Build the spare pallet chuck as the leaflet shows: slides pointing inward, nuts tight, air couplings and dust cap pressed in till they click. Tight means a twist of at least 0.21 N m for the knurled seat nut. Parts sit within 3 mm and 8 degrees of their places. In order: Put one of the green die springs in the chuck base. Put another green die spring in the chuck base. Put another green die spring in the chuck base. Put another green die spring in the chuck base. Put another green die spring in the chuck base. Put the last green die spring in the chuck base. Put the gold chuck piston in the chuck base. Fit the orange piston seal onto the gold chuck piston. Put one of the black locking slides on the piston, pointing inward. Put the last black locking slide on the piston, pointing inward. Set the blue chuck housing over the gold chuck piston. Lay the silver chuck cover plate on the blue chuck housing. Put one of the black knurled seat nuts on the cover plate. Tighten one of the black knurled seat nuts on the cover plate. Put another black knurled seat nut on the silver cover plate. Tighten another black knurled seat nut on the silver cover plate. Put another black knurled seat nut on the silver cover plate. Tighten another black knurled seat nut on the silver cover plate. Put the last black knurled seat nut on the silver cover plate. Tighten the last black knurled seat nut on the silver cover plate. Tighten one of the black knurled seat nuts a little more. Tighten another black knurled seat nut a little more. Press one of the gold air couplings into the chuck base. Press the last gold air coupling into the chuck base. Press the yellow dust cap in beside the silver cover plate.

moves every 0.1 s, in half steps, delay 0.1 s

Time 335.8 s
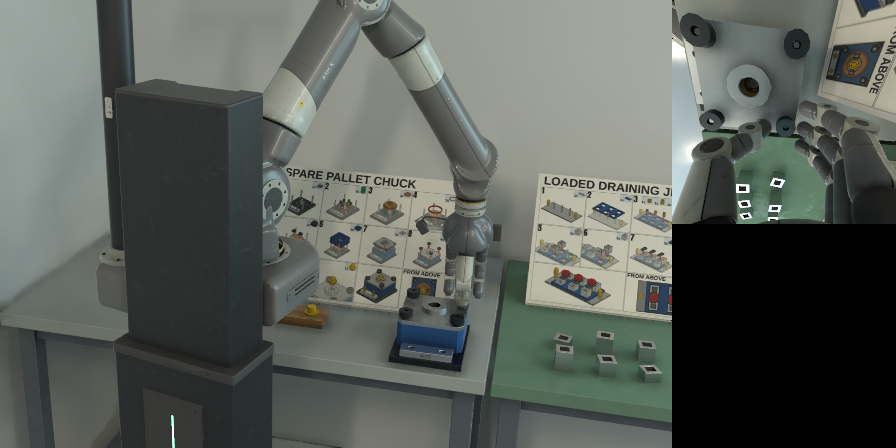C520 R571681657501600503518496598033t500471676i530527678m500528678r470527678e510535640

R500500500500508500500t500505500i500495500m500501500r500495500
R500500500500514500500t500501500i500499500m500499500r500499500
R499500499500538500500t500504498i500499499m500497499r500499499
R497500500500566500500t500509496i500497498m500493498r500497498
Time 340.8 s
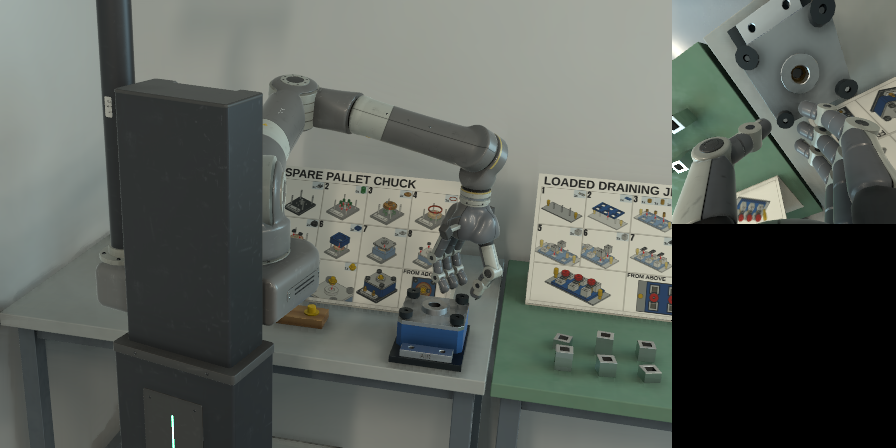C520 R572676657498600503430496571034t500471676i530527678m500528678r470527678e483594691

Rt500499500i500501500r500501500
Rt500490503i500514503m500508502r500514503
Rt500470506i500545504m500529505r500545504
Rt500450504i500577491m500547503r500577491
Rt500447498i500574482m500552498r500574482
Rt500461494i500549481m500538494
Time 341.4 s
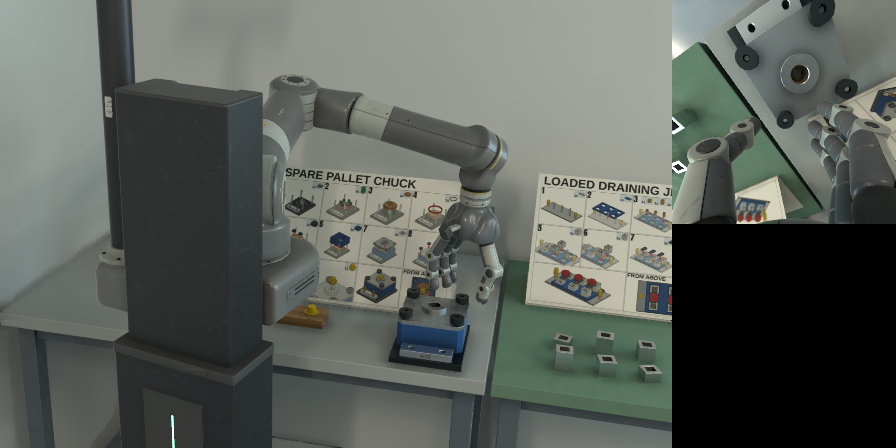C520 R572676657498600503430496571082t500448682i530567683m500553683r470567683e483594691

Rt500478494i500522487m500520495r500522487
Rt500489496i500513490r500513490
Ri500510492r500510492
R500498500500498500500t500502499m500496500r500508494
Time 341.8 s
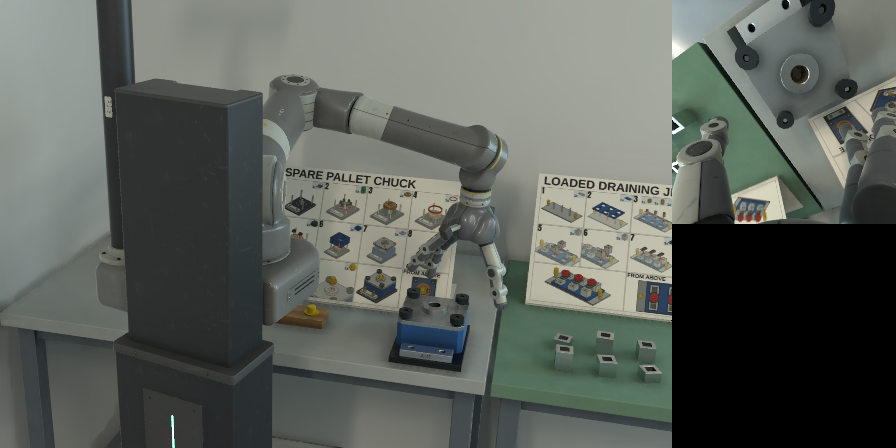C520 R572676657498600503430496571152t500410677i530617663m500590678r470617663e483594691

R500494500500484500500t500511499m500488500
R501490501500466500500m500488500
R501484501500440497500t500510499m500489499e500466492
R503480500502420496500t500508500m500489500e501448486
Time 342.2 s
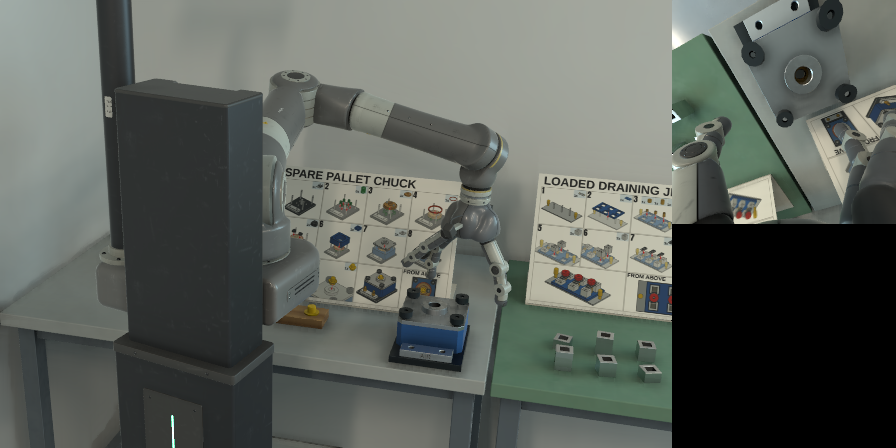C520 R572675658497600503421496561139t500417676i530625657m500579679r470625657e483590691

R500482500500412497500t500508500m500489500
R500484500501410499500t500507500m500488500
R501486501501410499500t500507500m500489500
R501488499500412497500t500507500m500489500
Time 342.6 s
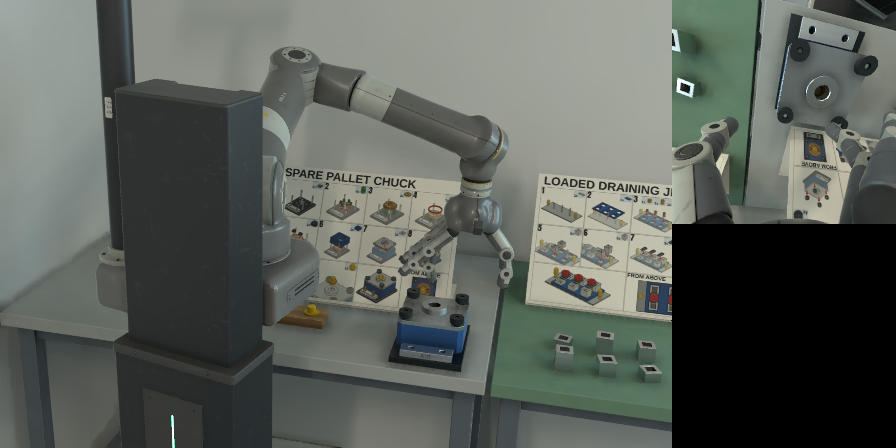C520 R572671658498600502400498500117t500426676i530625657m500567678r470625657e483577687

R501490499500412497500t500508500m500488500
R500492500501410499500t500508500m500488500
R500494500501410499500t500509500m500488500
R500494500500412497500t500509500m500488500
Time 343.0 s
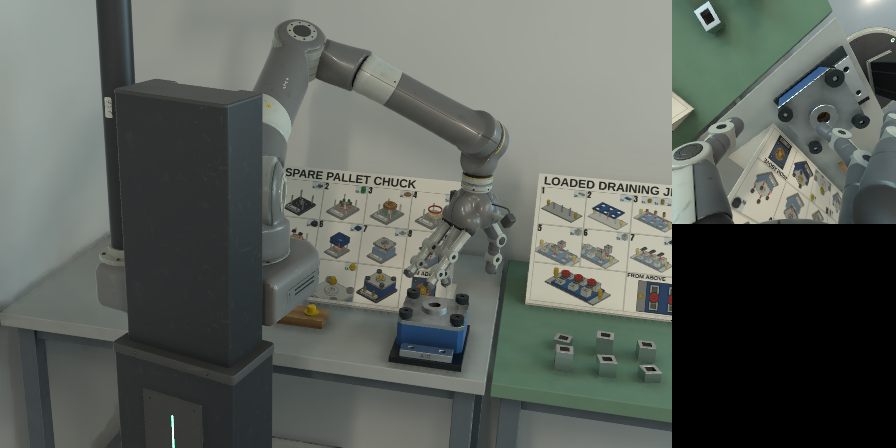C520 R572669658498600502423500436096t500434676i530625657m500553678r470625657e485564680

R500496500500412497500t500509500m500488500
R500498500501410499500t500510500m500488500
R499498499501412499500t500510500m500488500e514458465
R499498499501412499500t500509500m500489500
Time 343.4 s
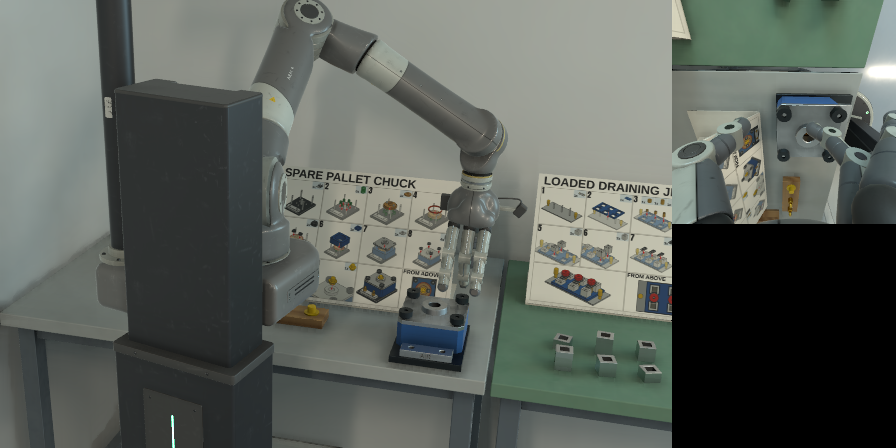C520 R572668658498600501482501402073t500443676i530625657m500539678r470625657e488553672

R500500500500410497500t500511500m500495500
R501500499500410497500t500512500m500496500
R500500500500412500500t500512500
R499500501500412500500t500512500
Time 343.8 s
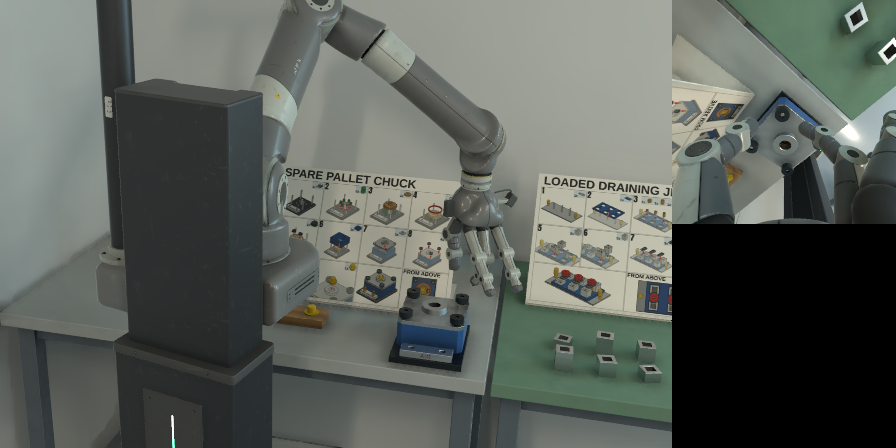C520 R572668657499600501549501413052t500455676i530625657m500530678r470625657e491544664

R500502500501410499500t500501499m500498499
R500502500501410499500t500507498i500497503m500488497r500498502
R500504500500412500500t500505499i500501500m500501500r500500499e516484470
R499506501499412499500t500505500m500502501
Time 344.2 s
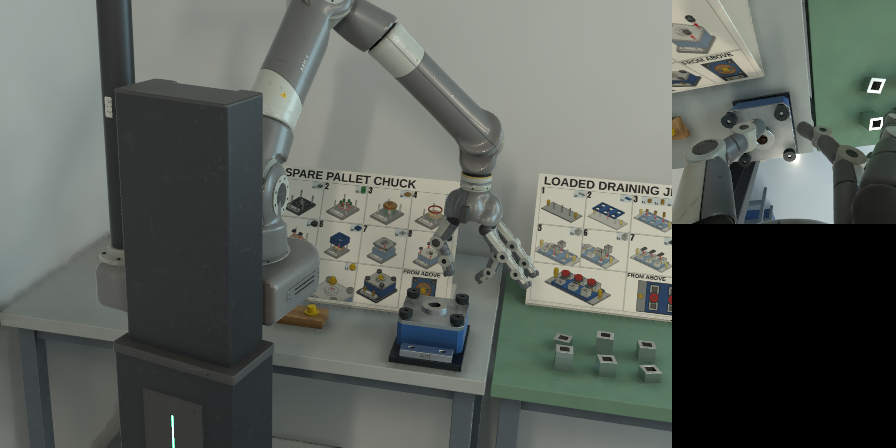C520 R572669657499600501593501464040t500462676i530624657m500526677r470625657e496538654

R499506501499412499500t500504501i500501499r500501499
R499506499500410500500t500503499i500499500m500495498r500502498
R499510499500410500500t500502500i500501499m500501500
R500512500500412500500r500505496
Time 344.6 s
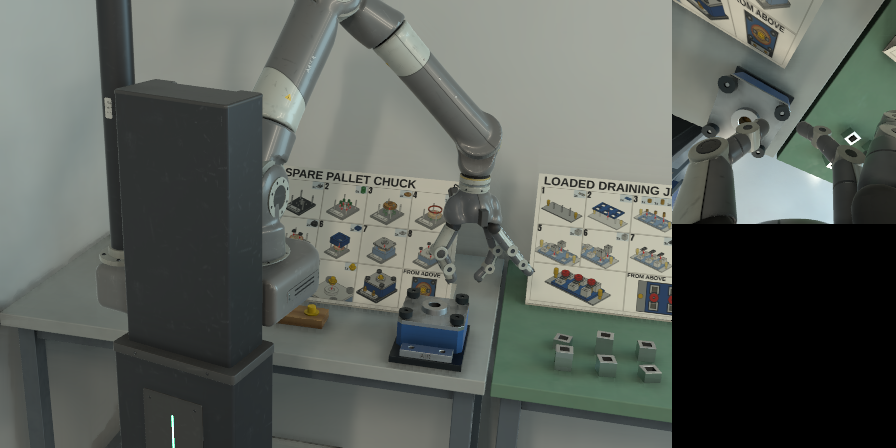C520 R572670658500600500595500532035t500468676i530623658m500527678r470621660e500535647

R497516500500412500500i500505496
R497518500500414500500
R497518500500434500500i500501498r500501499
R497514500500456500500
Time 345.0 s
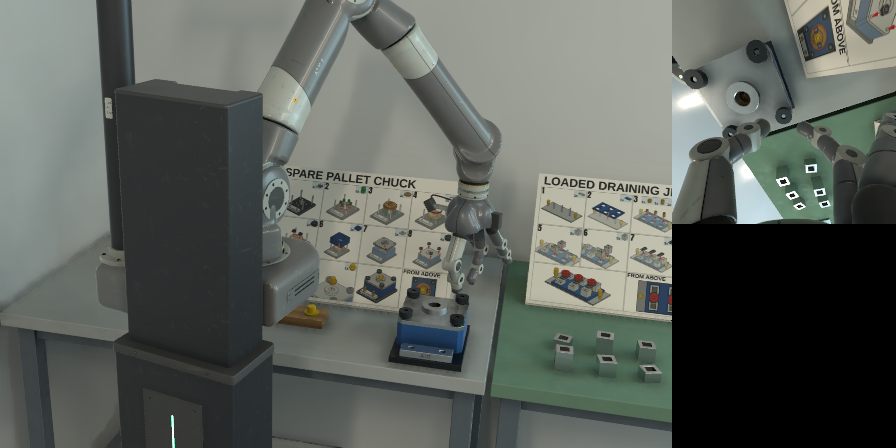C520 R572674658500600500553500585035t500469676i530625657m500528678r470625657e505533641

R497508500500478500500
Ri500501500
Ri500500501
Ri500500501
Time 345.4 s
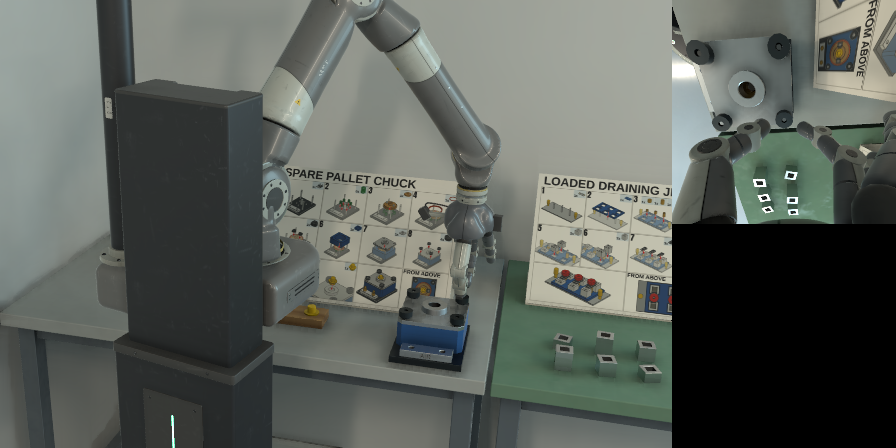C520 R571676658500600500534500594036t500469676i530624657m500528678r470625657e507534640

hold
R501504501
R500512503
R500518503e506510513
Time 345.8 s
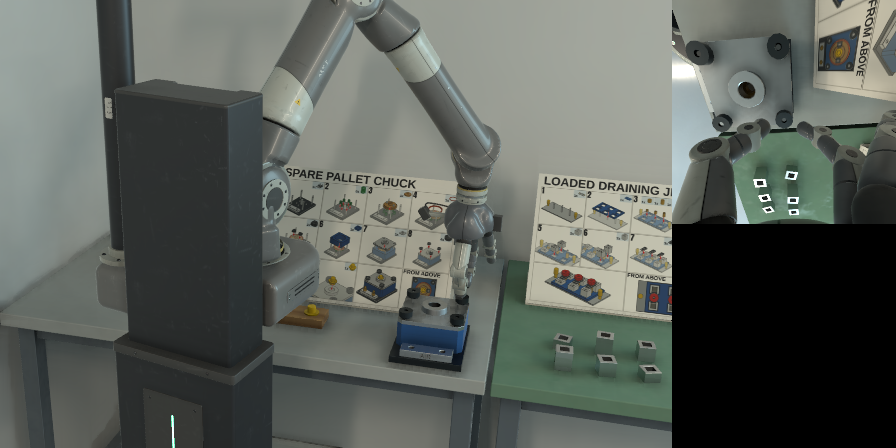C520 R571676658500600500535500594036t500469676i530624658m500528678r470625657e507534640

R500520500e506510513
R500518500
R500516500
hold
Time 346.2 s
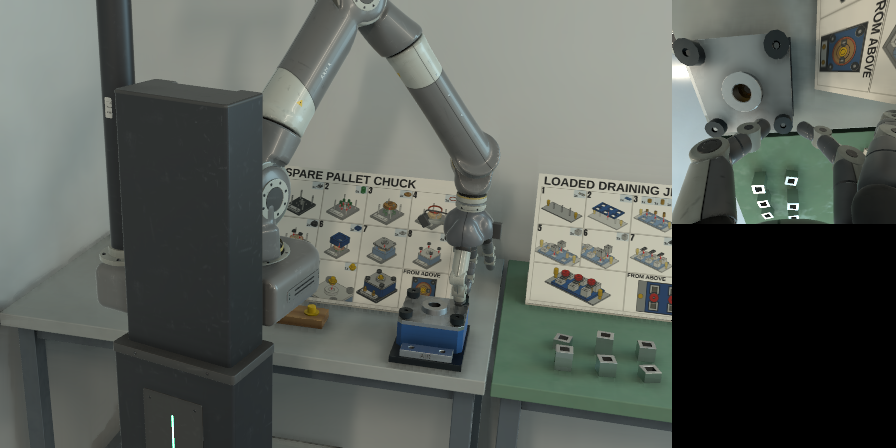C520 R571680658500600500535501594036t500469676i530623658m500528678r470625657e509536643

hold
hold
R500500500
Rt500503500m500496500
Rt500504500m500495500
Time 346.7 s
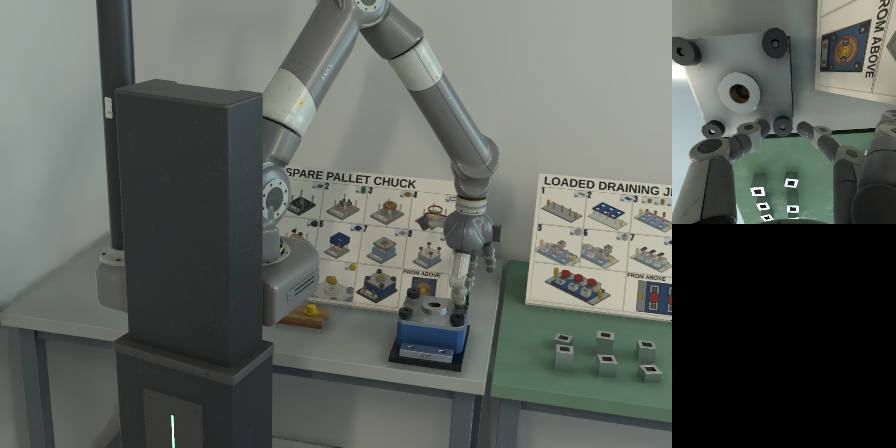C520 R572681658500600500535500594036t500469676i530623658m500528678r470625657e510536643

Rt500504500
Rt500504500m500495500
Rt500504500m500495500
Rt500499500m500495500
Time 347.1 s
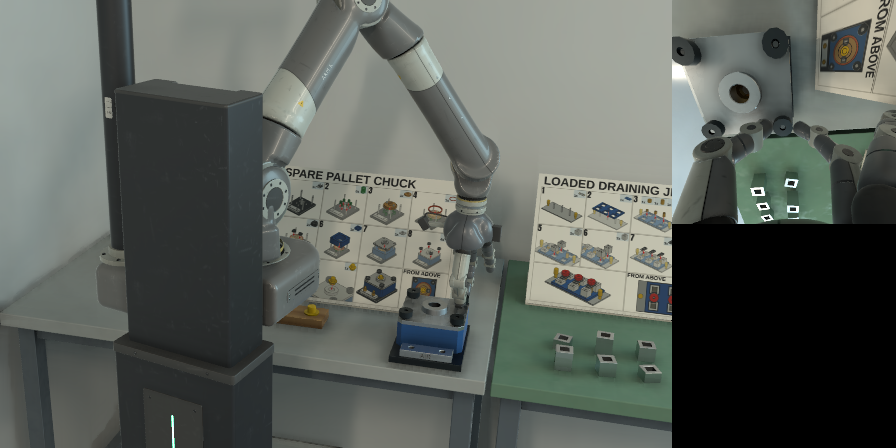C520 R572681658500600500535500594026t500473676i530623658m500522678r470625657e510537643

Rt500504499m500494498
Rt500515495i500498502m500478491r500495504
Rt500525490i500494505m500465482r500493506
Rt500528488i500491507m500461478r500493506
R500500500500504500500t500528488i500491507m500460478r500492506
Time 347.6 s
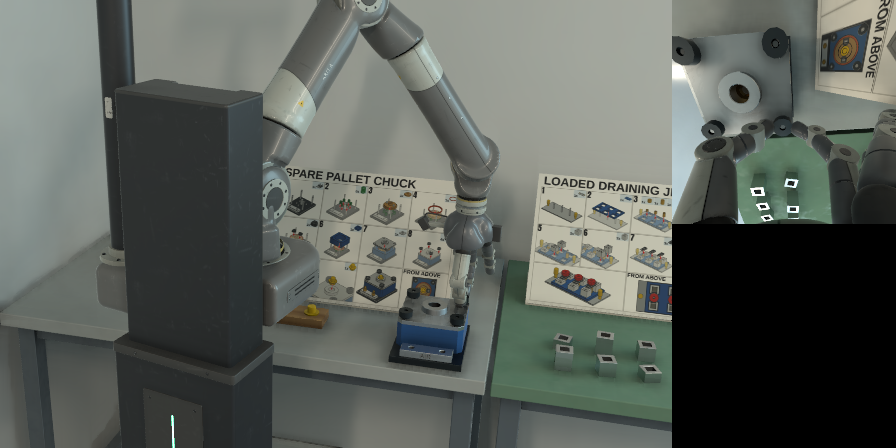C520 R572681658500600500535500594021t500475675i530620661m500520677r470620661e510537643

R500498500500528500500i500492506r500492506
R500498500500554500500i500492505r500492506
R500498500501566499500i500492505r500492505
R500498500501564499500i500493505r500492505
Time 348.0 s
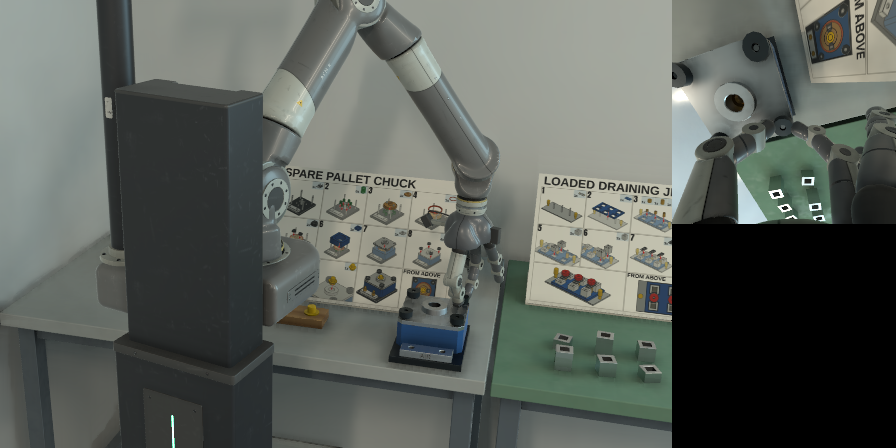C520 R572681658500600500559500580020t500476675i530609669m500519677r470611668e509537645

R500498500500540500500i500492505r500492505
Ri500494503r500492505
Ri500500499
Ri500500499r500497502
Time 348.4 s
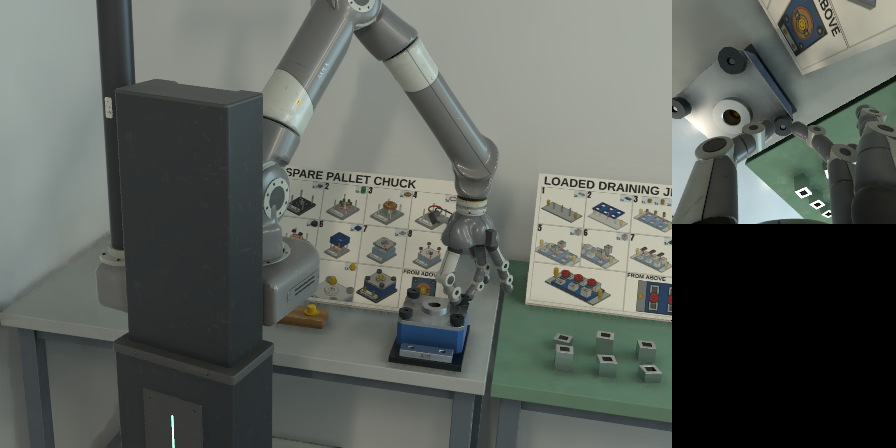C520 R572681658500600500577500564021t500476675i530601674m500520677r470602674e507538648

R500498503500508500500i500497501r500499500
R499498501500548500500i500494503
R500498500500580500500i500493503
R500498503500560500500r500498501e482512527
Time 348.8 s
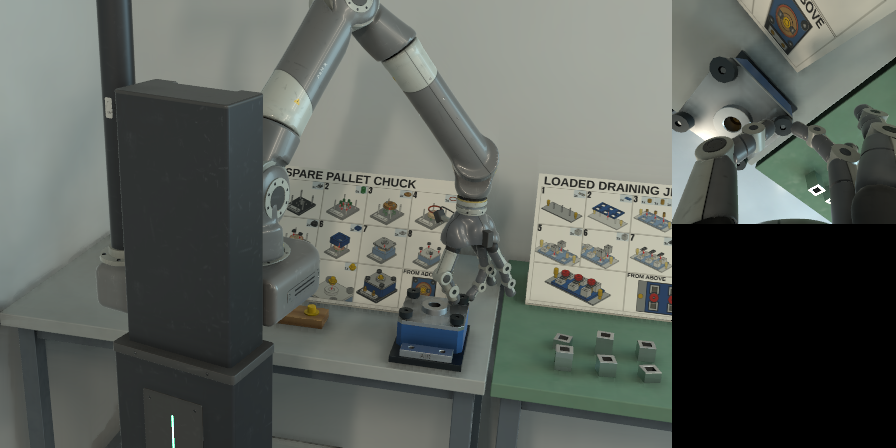C520 R572681658500600500590500544021t500476675i530598675m500520677r470599675e506539649

hold
hold
R500498506500548500500
R500498506500586500500
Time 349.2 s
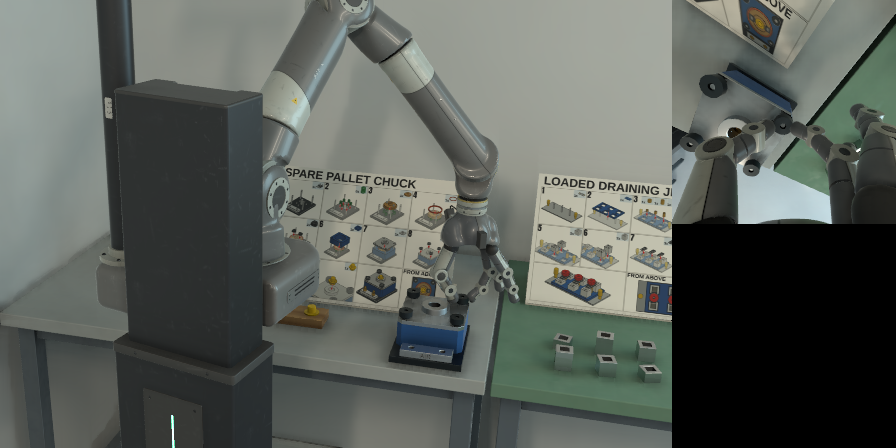C520 R572681657500600500597500523019t500476675i530595676m500518677r470597676e504540653

R498498507501564499500
R500502503
Rt500524490m500464481r500499500
hold
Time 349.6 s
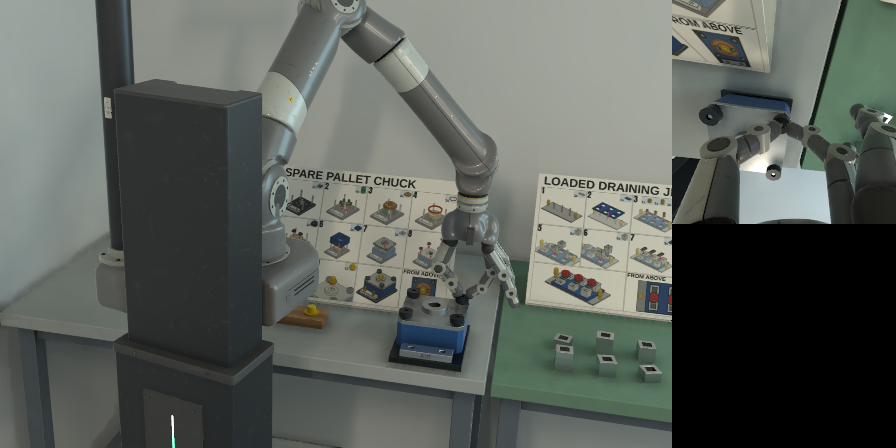C520 R572679658500600501599500486005t500484672i530595676m500512675r470597676e501542657

R496512501499508501500
R496512501499548501500t500518492m500468482r500499500
R494512500500582500500
R496512501500562500500
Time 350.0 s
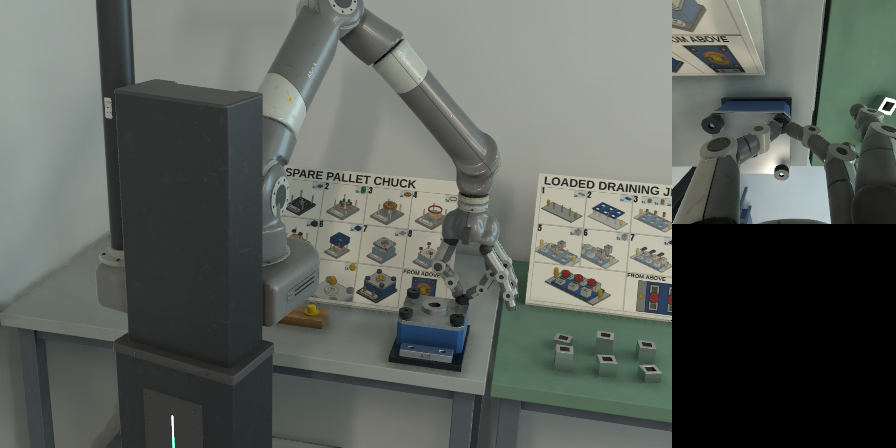C520 R572679658500600500593500463005t500484672i530595676m500512675r470596676e500543659

hold
R496514501499506501500
hold
hold
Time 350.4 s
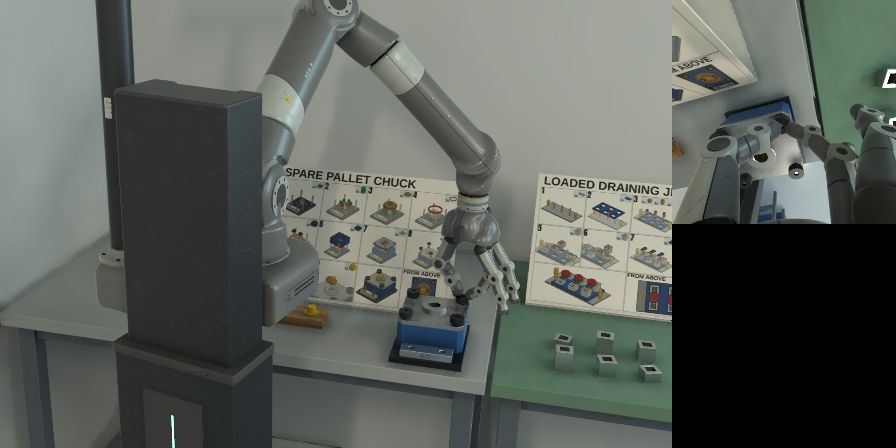C520 R572679658500600500585500448006t500484672i530595676m500513675r470595676e498545661

Rt500518492
Rt500511495i500508496m500477488r500507496
Rt500497501i500520489m500498498r500520489
Rt500488503i500524486m500513502r500522487
Rt500486504i500520487m500516503
Rt500483505i500514489m500518504r500514489
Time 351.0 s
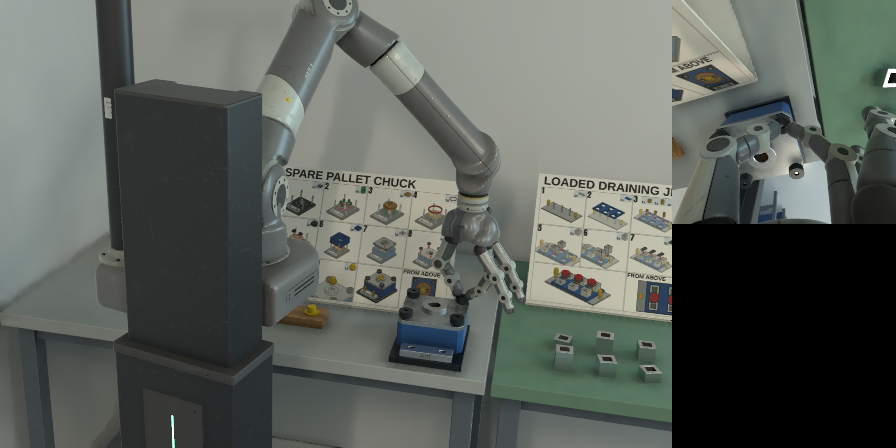C520 R572679658500600500585500447007t500484672i530611667m500514675r470611668e498545661

Rt500481505m500509502
Rt500479506i500504496m500502501
R493510504t500477506m500498500r500502498
R493502504t500476507
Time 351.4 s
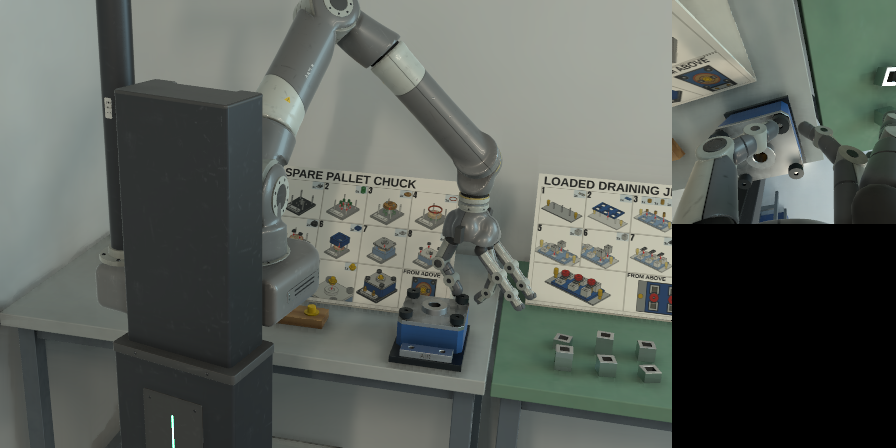C520 R573679657500600500584500446026t500481672i530624657m500530678r470624658e498545661

R493490501t500478505e484496504
R492468494499504499500t500501500
R481460485500508500500t500509498
R460468471500514500500t500512498
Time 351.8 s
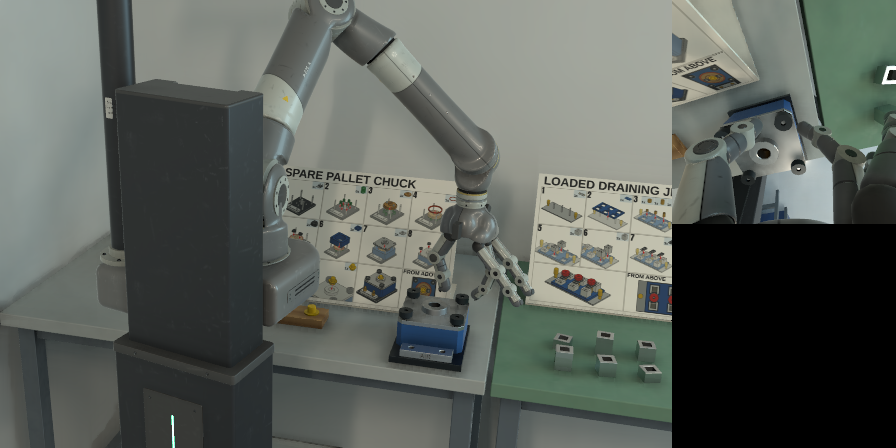C520 R571676657500600500584500446047t500458678i530625657m500528678r470625657e495544661

R440480458500522500500t500508498
R420490445500528500500
R411498438499532501500
R416510444499530501500
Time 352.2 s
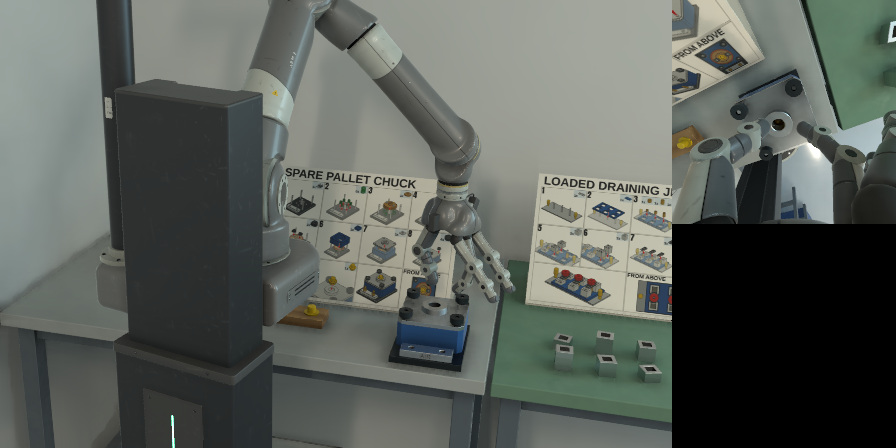C520 R558671649500600500574500433036t500469676i530625657m500528678r470625657e485535655

R431518457499522501500
R453518475499512501500
R472516487499506501500
R486510494
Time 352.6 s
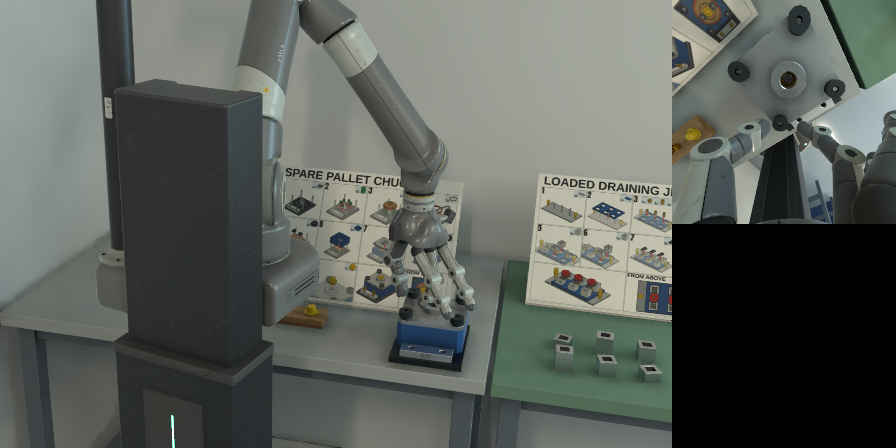C520 R543674640500600500562500421035t500470676i530625657m500528678r470625657e479531650

hold
hold
hold
R501506501t500499500m500501500
R501514501
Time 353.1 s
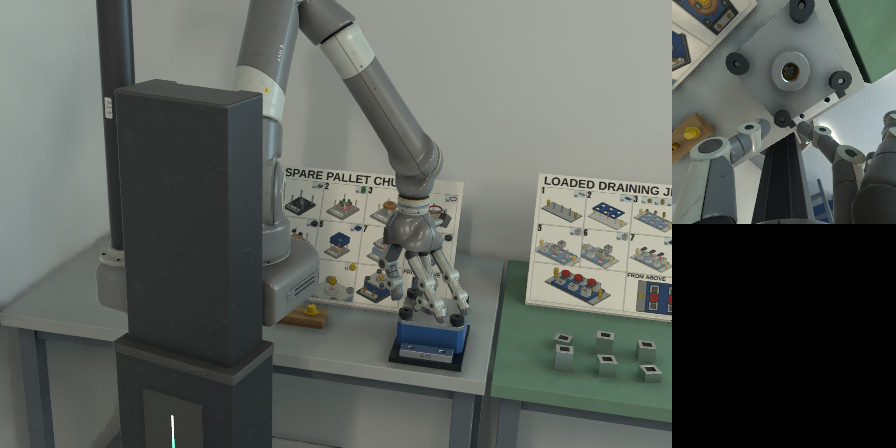C520 R541675639500600500561500421035t500470676i530625657m500528678r470625657e478531651

R500520500
R500522500
R500520500
R500516500
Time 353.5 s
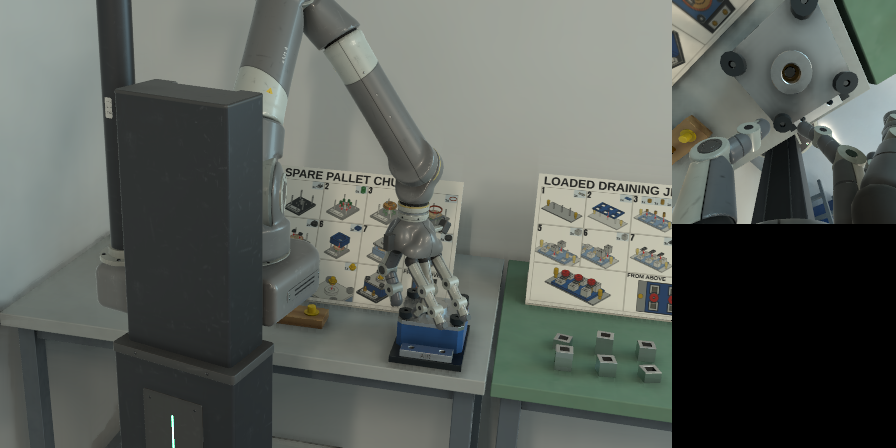C520 R541679639500600500561500421037t500469676i530625657m500529678r470625657e481533653

R500508500
hold
hold
Rt500505500m500495500
hold
